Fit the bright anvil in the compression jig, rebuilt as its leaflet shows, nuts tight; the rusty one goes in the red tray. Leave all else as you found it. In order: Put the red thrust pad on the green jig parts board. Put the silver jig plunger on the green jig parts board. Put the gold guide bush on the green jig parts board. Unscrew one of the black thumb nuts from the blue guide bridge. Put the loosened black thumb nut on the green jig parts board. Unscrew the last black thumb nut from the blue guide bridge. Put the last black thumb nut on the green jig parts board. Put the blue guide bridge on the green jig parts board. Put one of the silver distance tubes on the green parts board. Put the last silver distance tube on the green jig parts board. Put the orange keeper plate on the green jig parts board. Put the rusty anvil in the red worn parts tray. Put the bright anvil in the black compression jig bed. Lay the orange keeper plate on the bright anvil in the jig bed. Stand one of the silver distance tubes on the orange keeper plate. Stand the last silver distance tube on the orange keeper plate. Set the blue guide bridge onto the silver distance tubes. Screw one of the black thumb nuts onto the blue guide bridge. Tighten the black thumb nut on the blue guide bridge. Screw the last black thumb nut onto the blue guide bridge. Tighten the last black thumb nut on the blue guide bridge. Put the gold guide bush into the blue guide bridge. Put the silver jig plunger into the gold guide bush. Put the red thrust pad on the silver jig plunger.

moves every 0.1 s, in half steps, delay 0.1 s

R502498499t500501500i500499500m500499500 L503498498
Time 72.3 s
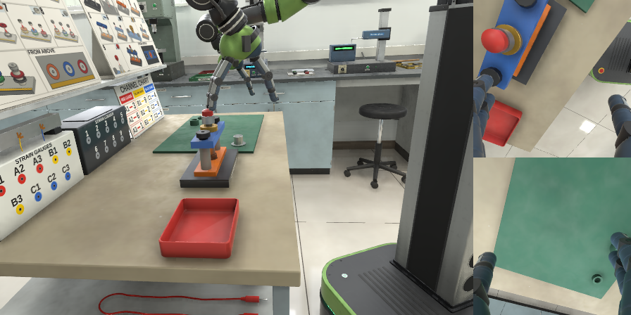C520 R495547539500600500405500468126t500425646i512574647m488574647e561465521 L503531427500600500595500532126t500575645i512426647m488426647e568446415

R499492494498494501500t500509500i500491500m500491500 L507502496
R490486487498486504500t500512500i500488500m500488500 L514506492499498498500
R476472472494472509500t500511499i500489499m500489499 L526516484500496496500
R464456456490456511500t500501500i500501500m500501500 L538526477500496493500
R456438443488440512500t500510501i500493501m500493501 L549538470501494490500
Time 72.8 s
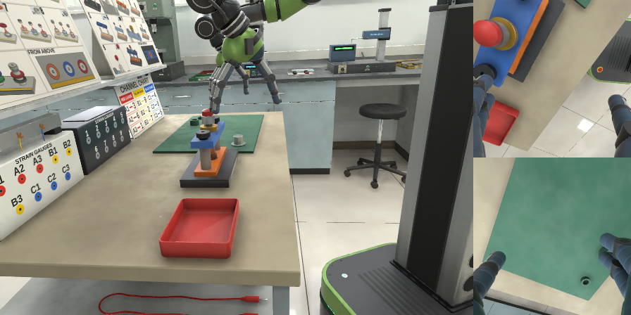C520 R492544536497600497409496458106t500437646i512561647m488561647e561466520 L505533426502600500594498533126t500575645i512426647m488426647e568446415

R452428433489430513500t500504500i500496500m500496500 L558544464500492488500
R456420428489424513500t500512501i500490501m500490501 L562546464499492487500
R465416428493420511500t500523500i500482501m500482501 L566546466499492487500
R475414429496420509500t500497499i500501499m500501499 L566544466499492487500
R484412432500420507500 L570544469501492486500
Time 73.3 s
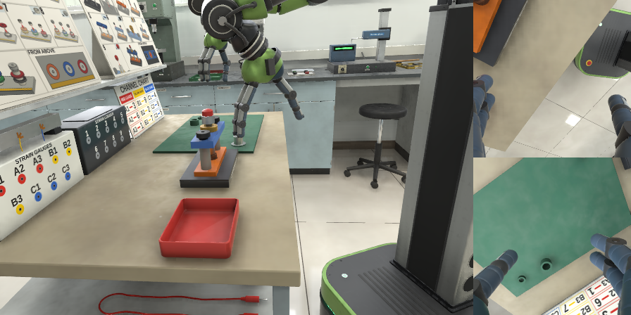C520 R482527521493599486447485417076t500455647i512548648m488548648e563467515 L518544418512599500592489539126t500575645i512426647m488426647e572450411

R491410435503422505500 L571540471501492486500
R498408440506422506500i500505499m500505499 L571540471501492486500
R506408445509424504500 L573538474499492487500
R512408450514424503500 L571538475500492488500
R516410457517430501500 L571534478500492488500
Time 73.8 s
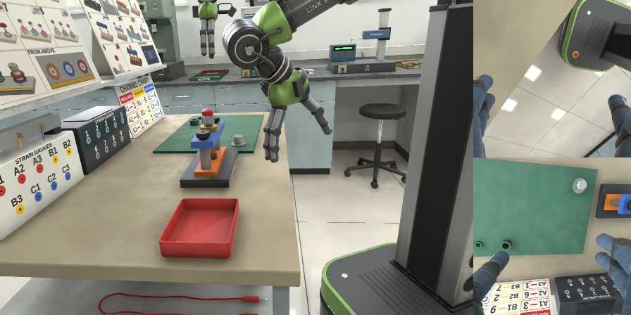C520 R480507507498599488505488401099t500441645i512558646m488558646e566468510 L534553412523597501587479544126t500575645i512426647m488426647e577454407

R519416465517436501500 L566530481500494488500
R518432475516448500500 L554524485501494490500
R514450484512464500500 L541516491500496493500
R509470492507478500500 L526508496
hold
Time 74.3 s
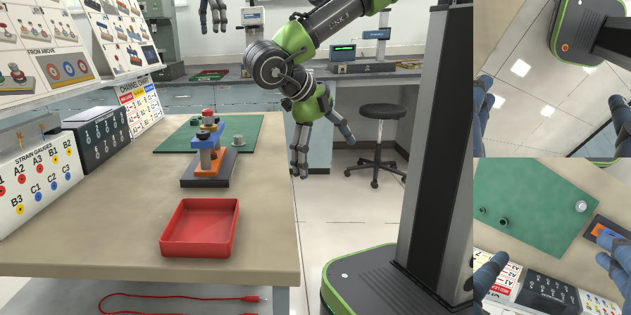C520 R484491501500600499546499411100t500441645i512558646m488558646e569469506 L546560408530595503583473548126t500575645i512426647m488426647e583458405

L504500500
hold
hold
hold
hold
R503498498 L504496500
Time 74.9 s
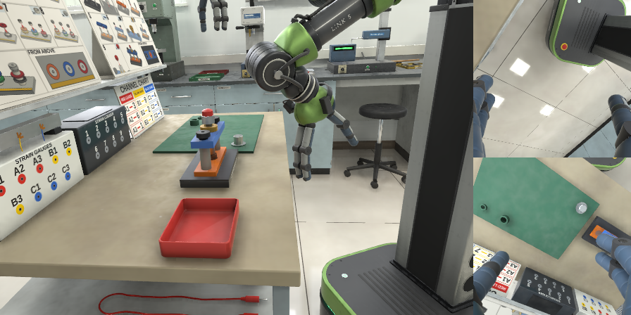C520 R484490501500600500548500412100t500441645i512558646m488558646e569469506 L547560408530595502583472548126t500575645i512426647m488426647e583459405

R506496499 L506494499
hold
hold
hold
hold
B500501502
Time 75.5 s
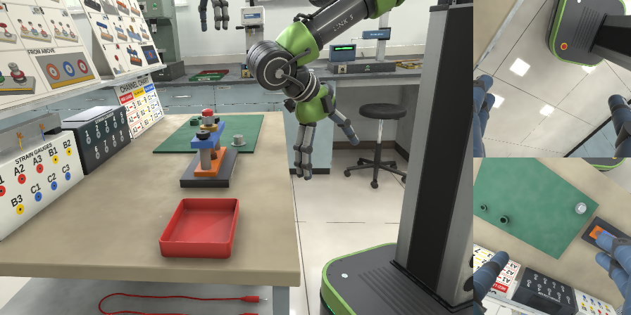C520 R484490501500600500548500412100t500441645i512558646m488558646e569469506 L547560408530595502583472548126t500575645i512426647m488426647e585460405

L503498501 B503508512
B508520529
B513532545
B515539556
B515542560
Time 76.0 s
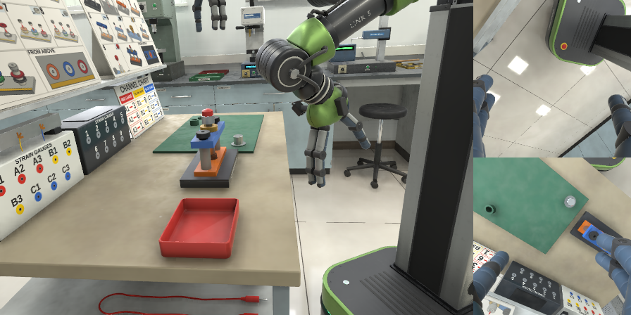C520 R482490483500600499555499416100t500441645i512558646m488558646e566469492 L552559395530595504579473555126t500575645i512426647m488426647e589459393

B514539556
L505496509500500500500 B512531545
R504498518 B507518528
hold
hold
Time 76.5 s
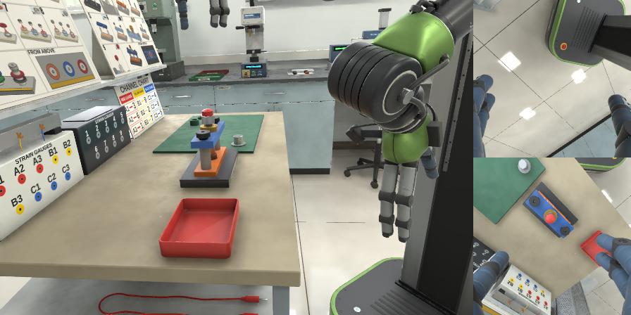C520 R483490431500600501569501427100t500441645i512558646m488558646e564469461 L567560358529595511568472568126t500575645i512426647m488426647e604460367

hold
R499500498500500500500
R503498486
hold
hold
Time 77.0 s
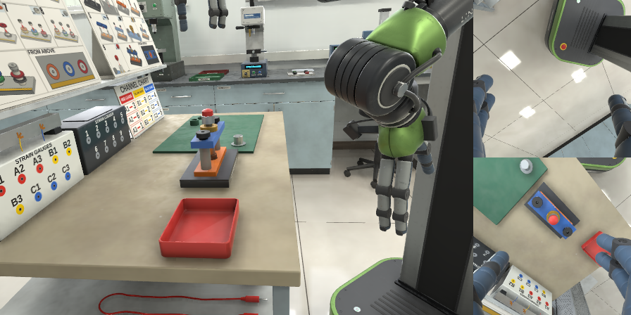C520 R482491435500600500569499427100t500441645i512558646m488558646e563469461 L566559361529595510568472568126t500575645i512426647m488426647e603459367

hold
L503496505
hold
hold
hold
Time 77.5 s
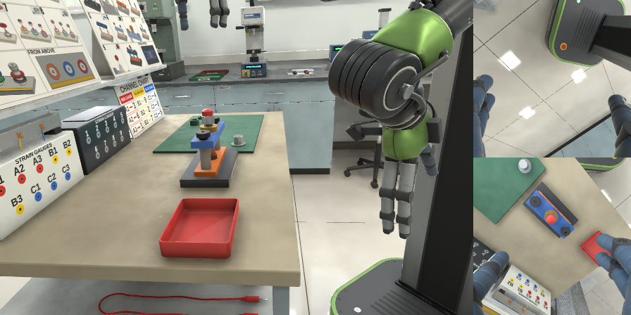C520 R482490434500600500569500427100t500441645i512558646m488558646e563469461 L567560360529595510568472568126t500575645i512426647m488426647e604459366

R503500498 L503500498
R503508498e497510499 L504510500e496508498
R504524500e497524499 L503524501e496524498
R504540502e497540499 L504540502e494538499
R502554503e500548500 L501552502e481534493
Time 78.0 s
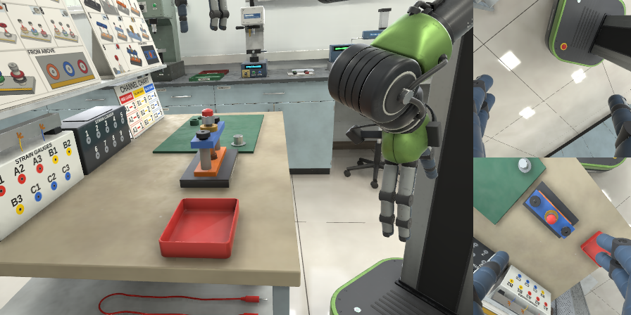C520 R482492433500600500569500427100t500441645i512558646m488558646e563471461 L567562360529595510568472568126t500575645i512426647m488426647e603461366

R501560502e500550500 L501558502e473530491
R502556499e500550500 L500554500e481534493
R502550499e497548499 L503550501e493544497
R504544500e496548498 L503546501e499548498
R503546501e497548499 L504548500e493546497
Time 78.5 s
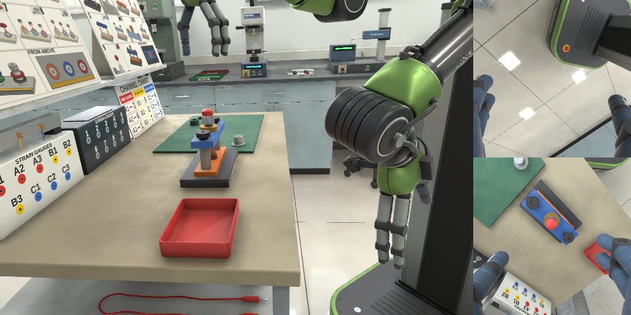C520 R482505434500600500569500427100t500441645i512558646m488558646e564482461 L567574360529595510568472568126t500575645i512426647m488426647e601470365

R503548501e497550499 L503548501e492544495
R503550501e497550499 L503548501e496546498
R503548501e497550499 L500546500e499550498
R503546501e496550498 L503546501e503554501
R503540501e493548497 L503538501e515562505
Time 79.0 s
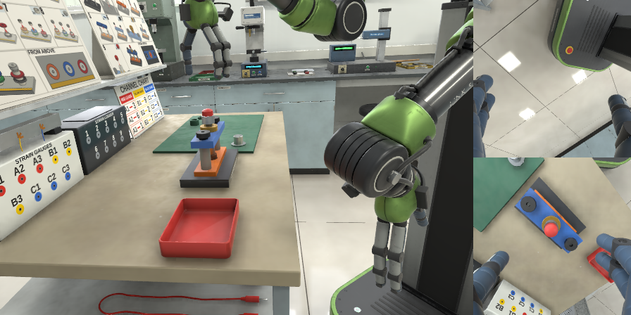C520 R482516434500600500569500427100t500441645i512558646m488558646e564493461 L567586360529595510568472568126t500575645i512426647m488426647e601481365

R503526501e492538495 L506526501e518554506
hold
L503502501
hold
hold
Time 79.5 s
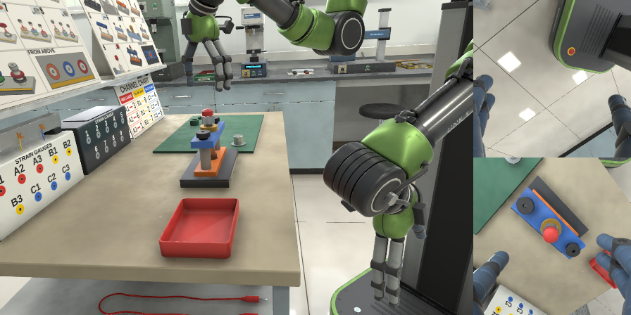C520 R482522434500600500569500427100t500441645i512558646m488558646e563501461 L567591360529595510568472568126t500575645i512426647m488426647e604491367

hold
hold
R499512503t500507500i500493500m500493500
R498528504t500513500i500487500m500487500
R496554505t500513500i500487500m500487500
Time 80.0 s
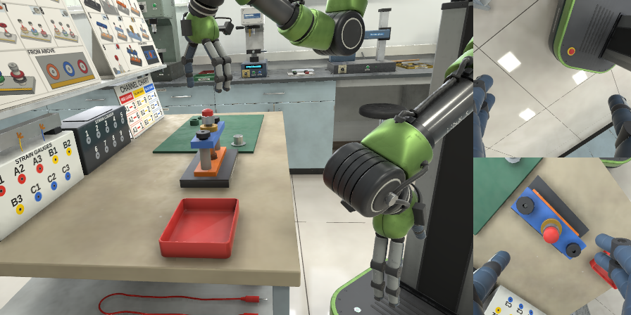C520 R482523434500600500569500427093t500444645i512554646m488554646e563500461 L567591360529595510568472568126t500575645i512426647m488426647e604491366

R497572502t500512500i500487500m500487500
R498568501t500512500i500487500m500487500
R503550501t500512500i500488500m500488500
R503526501t500512500i500489500m500489500
Rt500508499i500494500m500494500
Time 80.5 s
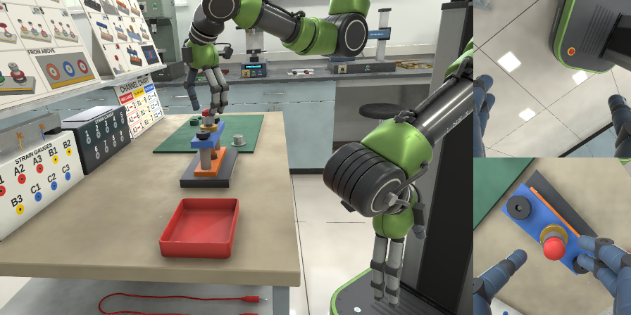C520 R481536434500600500569500427054t500464645i512535646m488535646e566502463 L567591360529595510568472568126t500575645i512426647m488426647e604491366

Rt500502500i500498500m500498500
Rt500506499i500495499m500495499
Rt500516496i500487497m500487497
Rt500501500i500499500m500499500
R503500501t500499501i500500501m500500501
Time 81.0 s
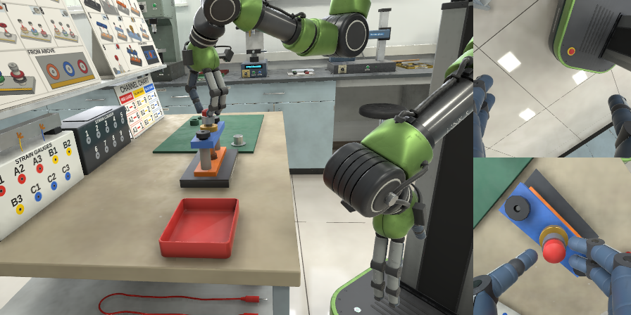C520 R481537434500600500569500427028t500478643i512524645m488524645e567502463 L567591360529595510568472568126t500575645i512426647m488426647e604491366

R503502501t500504503i500494502m500494502
Rt500510501i500490501m500490501
Rt500510500i500488500m500488500
R503500501t500504499i500496499m500496499
Rt500508497i500494498m500495498
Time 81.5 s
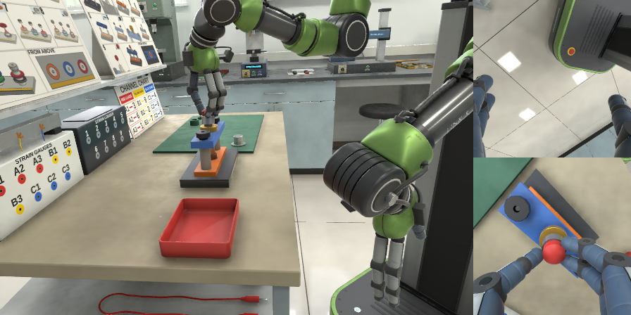C520 R481537434500600500569500427019t500482646i512518647m488517647e567502463 L567591360529595510568472568126t500575645i512426647m488426647e603491366

R503496501499500498500t500513494i500491496m500493496
R503488501495500496500m500492497
R501470502t500512495i500489496m500491497
R500456504i500488496
R498452520t500511496m500490497
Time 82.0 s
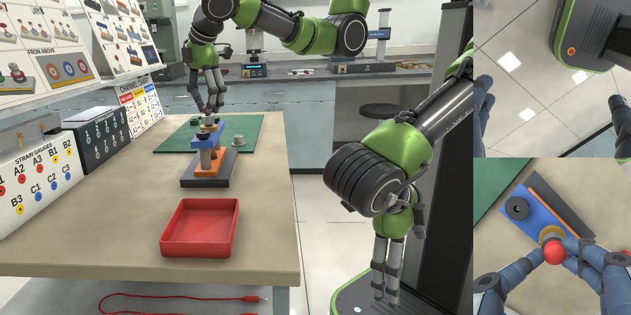C520 R481535434502600498569497427017t500484644i512519647m488517646e566502463 L567591360529595510568472568126t500575645i512426647m488426647e603491366

R494460544
R489484575
R486508600
R482524616
R479528623
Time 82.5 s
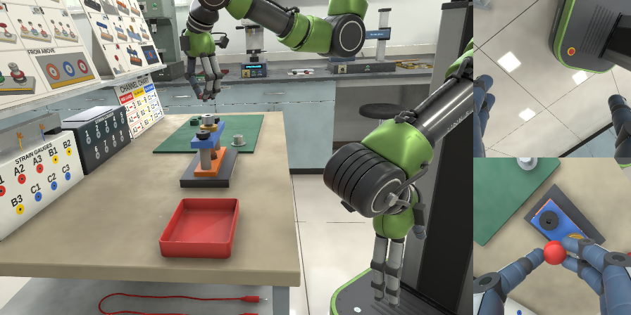C520 R479530448502600497569497427016t500484644i512518647m488517646e566502466 L567591360529595510568472568126t500575645i512426647m488426647e604491366

R480530625
R482530624
R482530624501498502500
R482530624
R480530625
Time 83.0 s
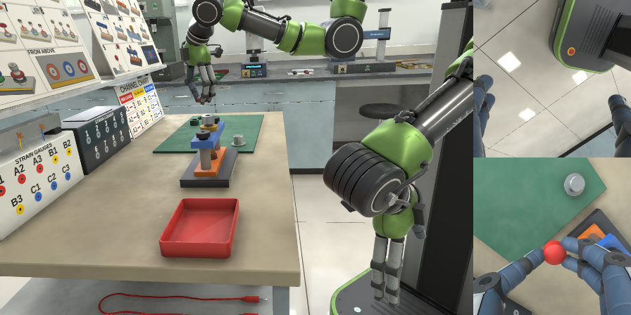C520 R474538476502600497569496428016t500484644i512518647m488517646e568503474 L567591360529595510568472568126t500575645i512426647m488426647e603491366

R480530625
R479530623
R482528624
R482528624
R482528624
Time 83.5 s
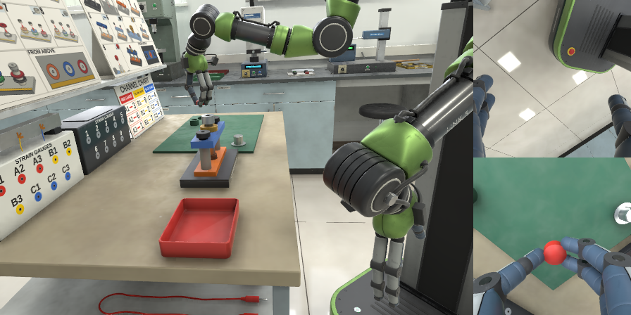C520 R469545505502600497569496428016t500484644i512518647m488517646e565502480 L567591360529595510568472568126t500575645i512426647m488426647e603491366

R481528622
R481528622503498501500
R481528622
R482528624
R480528625
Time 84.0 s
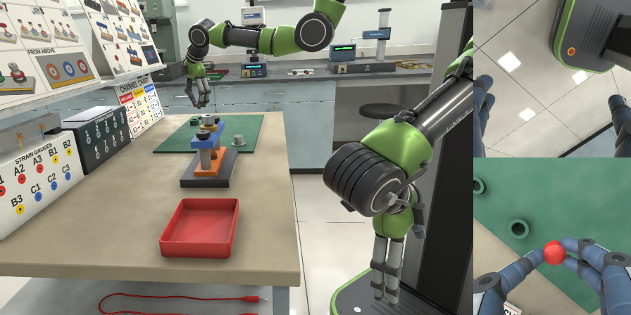C520 R464552533503600498570496429016t500484644i512518647m488517646e557499489 L567591360529595510568472568126t500575645i512426647m488426647e603491366

R481528622
R481528615
R483526602
R488524573
R494522544
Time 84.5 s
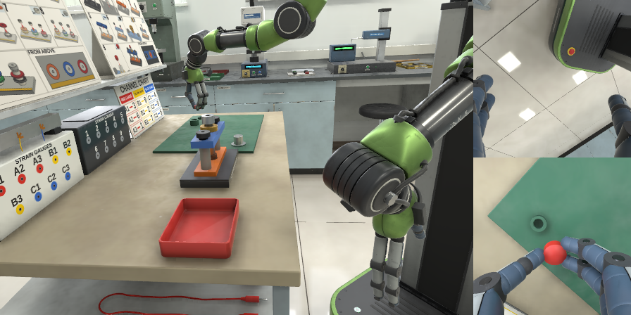C520 R459559559503600498570496429016t500484644i512518647m488517646e545490503 L567591360529595510568472568126t500575645i512426647m488426647e603491366

R500514519
hold
R502498499
hold
hold
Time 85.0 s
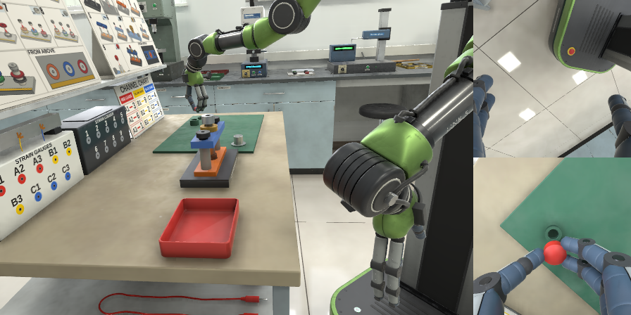C520 R459562563502600498570497429016t500484644i512518647m488517646e542486507 L567591360529595510568472568126t500575645i512426647m488426647e603491366

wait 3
R503496498
hold
hold
R502496499t500510497i500487496
hold
hold
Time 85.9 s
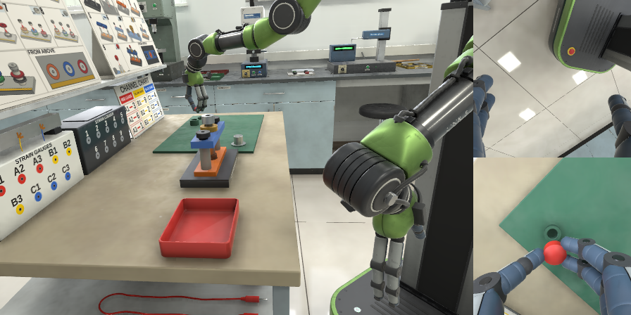C520 R459562562502600498570497429016t500484645i512518647m488517646e542487507 L567591360529595510568472568126t500575645i512426647m488426647e603491366

R508500505498498501500
R513504511
R515514512497500499500
R512520509
R509522506
